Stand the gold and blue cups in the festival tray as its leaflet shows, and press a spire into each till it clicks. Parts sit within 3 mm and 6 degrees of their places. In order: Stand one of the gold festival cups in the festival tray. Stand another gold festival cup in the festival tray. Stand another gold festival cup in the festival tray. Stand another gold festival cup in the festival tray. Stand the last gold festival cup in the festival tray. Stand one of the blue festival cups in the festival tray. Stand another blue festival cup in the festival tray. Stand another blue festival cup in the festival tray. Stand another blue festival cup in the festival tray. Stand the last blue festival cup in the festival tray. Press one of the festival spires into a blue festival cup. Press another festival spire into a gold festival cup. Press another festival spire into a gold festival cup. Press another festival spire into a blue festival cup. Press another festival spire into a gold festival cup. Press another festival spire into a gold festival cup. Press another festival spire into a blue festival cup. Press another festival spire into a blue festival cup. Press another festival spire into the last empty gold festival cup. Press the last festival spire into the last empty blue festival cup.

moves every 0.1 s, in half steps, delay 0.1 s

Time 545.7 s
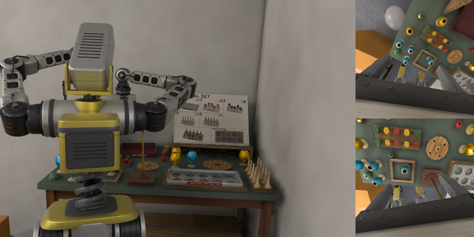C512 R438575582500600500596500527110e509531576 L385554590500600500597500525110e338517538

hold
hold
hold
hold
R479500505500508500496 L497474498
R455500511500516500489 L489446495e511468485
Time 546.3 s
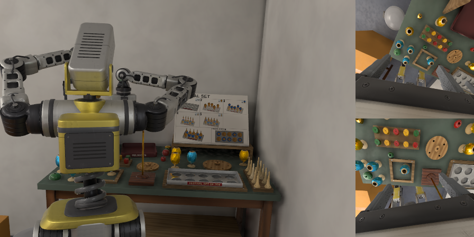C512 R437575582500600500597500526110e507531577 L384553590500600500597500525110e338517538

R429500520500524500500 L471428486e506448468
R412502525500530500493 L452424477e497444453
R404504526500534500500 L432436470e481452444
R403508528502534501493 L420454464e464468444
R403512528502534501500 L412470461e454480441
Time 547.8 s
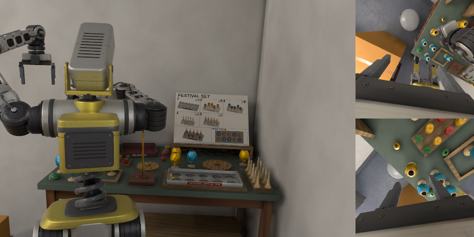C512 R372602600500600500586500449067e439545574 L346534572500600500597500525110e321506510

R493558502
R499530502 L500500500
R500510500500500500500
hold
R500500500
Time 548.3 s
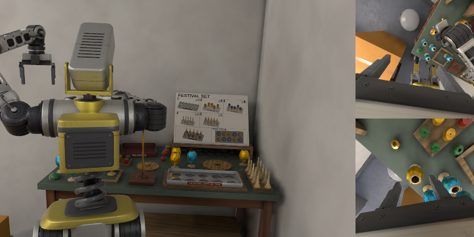C512 R371613600500600500585500448067e437550573 L346534572500600500597500525110e321506510

R500502500
R500524500
R503548500
R503562500
R500562500
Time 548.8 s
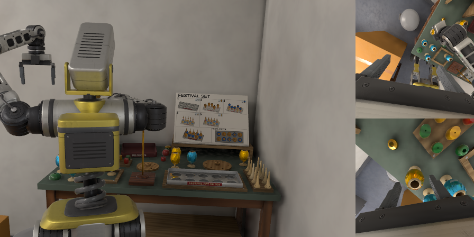C512 R371622600500600500585500448067e437555573 L346534572500600500597500525110e321506510

R498542499
R501518498500500500475
R502506501
hold
hold
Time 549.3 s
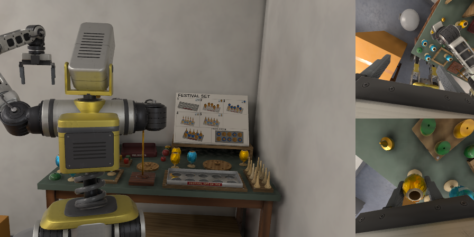C512 R371627600500600500585500448047e436558572 L346534572500600500597500525110e321506510

hold
R500502500
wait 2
R500476500
R503448500
R522424497
R548418493500502500500
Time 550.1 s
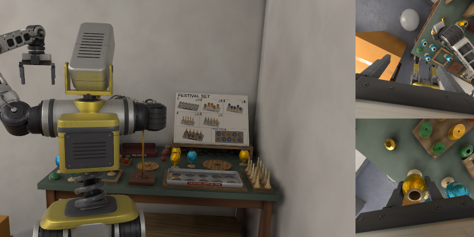C512 R373617600500600500585500448047e440552575 L345534572500600500597500525110e321506510

R574428490500504500500
R592448486498504499500
R602464483498504499500e607456526
R605474482498504499500
R607480482498504499500 L500500500
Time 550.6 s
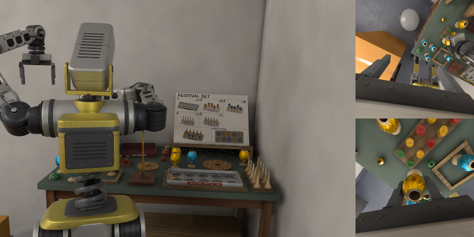C512 R397604596500600501583501445047e468539584 L346534572500600500597500525110e321506510

R609486483498504499500
R611492484498504499500
R611496484498504499500
R609496483498504499500
R610498482498506499500
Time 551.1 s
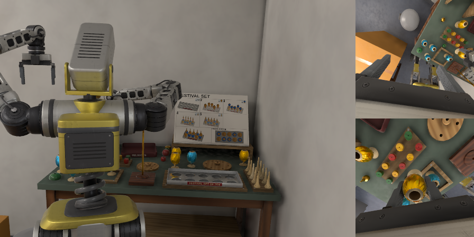C512 R427601591499600500581501442047e498537581 L346534573500600500597500525110e321506511

R610500482e605498458
R609500483500504497500e600504452
R609500483500504497500e599514443
R609502483498504499500e596520434
R609500483498504499500
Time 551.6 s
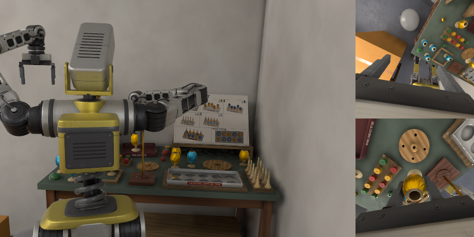C512 R458601587500600500579500438047e527539566 L346534573500600500597500525110e321506511

R609500483500504500500
R609500483501506498500
R608500485
R608500485498504499500
R609500483498504499500
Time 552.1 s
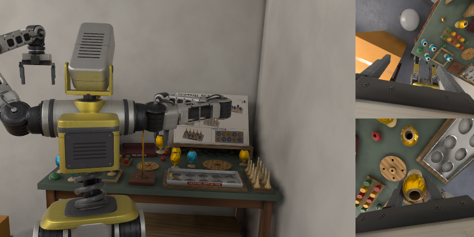C512 R485601582500600500576501435047e544548546 L346534572500600500597500525110e321506511

R609500483500504497500
R608502485500504497500
R608502485500504500500e510540418
R609502483500504500500e504542424
R608506485501506498500e500528433
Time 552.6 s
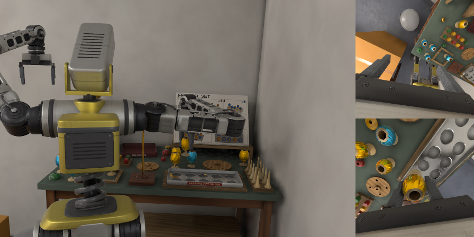C512 R518601577499600500573501432047e552561515 L346534572500600500597500525110e321506511

R608508485e499504440
R609510483498504499500e499490447
R608512485498504499500e499488454
R607520486501504498500e496498468
R602528486501504498500e496504475
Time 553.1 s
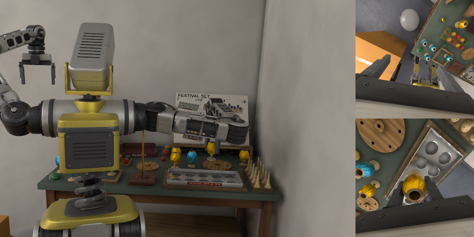C512 R547605573500600500571500429047e552561501 L346534572500600500597500525110e321506510

R591540487501504498500e497502483
R575554488500504497500e499502492
R545554493e500502497
R517544497e498506499
R503524500e498506499
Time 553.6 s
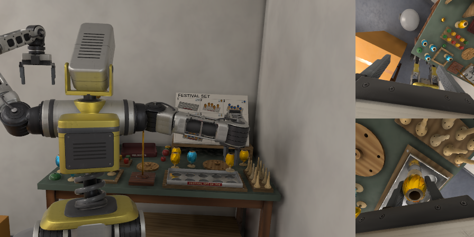C512 R564618570501600500569499427047e551562499 L346534572500600500597500525110e321506510

hold
hold
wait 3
R499500502
hold
R499500502
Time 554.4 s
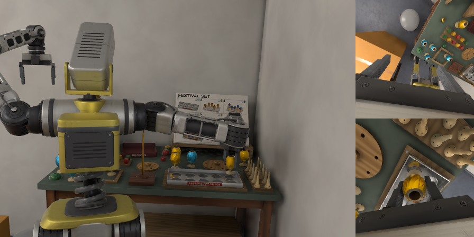C512 R564619570501600500569500427047e551562499 L346534572500600500597500525110e320506510

hold
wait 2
R500516500
R500530500
R502534501501500498500
R502528501
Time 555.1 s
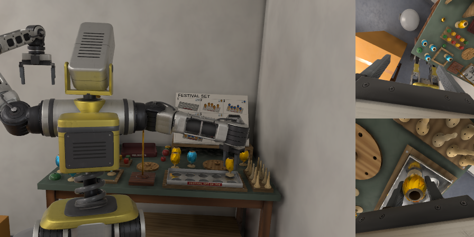C512 R564623570501600500569499427047e551562499 L346534573500600500597500525110e320506510

R501516498
hold
R500500500
hold
R500500500500500500518
R500498500
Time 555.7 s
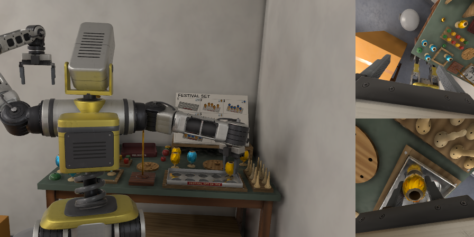C512 R564626570501600500569499427047e551562499 L346534572500600500597500525110e320506510

R500492500
R500472500
R502448504e500502500
R511428523502504497500
R524420545505506494500
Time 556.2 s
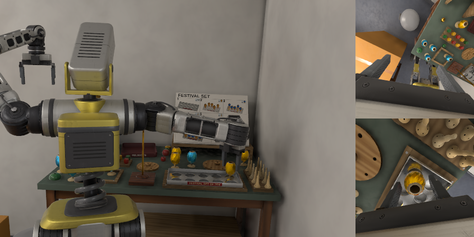C512 R564618571502600501568499427065e551562500 L346534572500600500597500525110e321506511

R538444570507510490500
R548474590508512489500
R554492599509514487500
R555498600511514485500
R555500600512514484500
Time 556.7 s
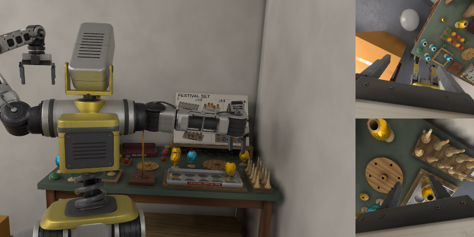C512 R576607593512599508560499420065e552555522 L346534573500600500597500525110e321506510

R557504599512514484500
R555508595512514484500
R551512589511512485500
R538518567508508489500
R524522542504506491500
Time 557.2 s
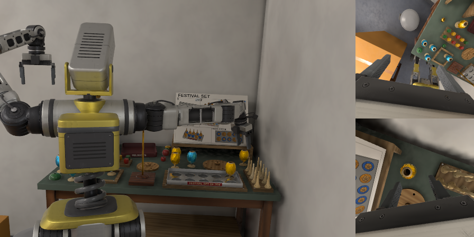C512 R590609619525596515550500413065e543552548 L346534573500600500597500525110e321506510

R514514518
R505504506
hold
hold
hold
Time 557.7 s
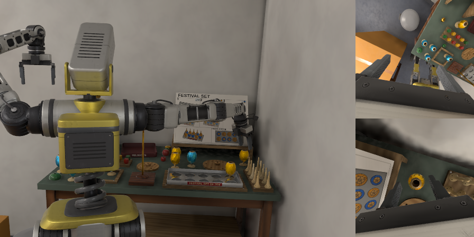C512 R593611623528595515548500412065e540552552 L346534572500600500597500525110e321506510

hold
R501502498
hold
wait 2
R501526498
R501552498
